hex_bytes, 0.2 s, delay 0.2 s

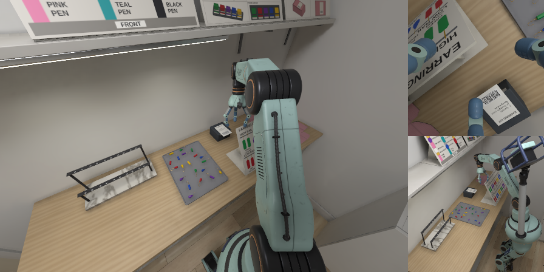R 171 457 576, 2 95 -31, -80 20 57, 85, tips 0 -51 146, 44 25 147, -44 25 146. Base. Camera 739, 0 70 72, 100 0 0

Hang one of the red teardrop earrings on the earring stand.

A209CB871926874628668800800800800800800800800800800800800
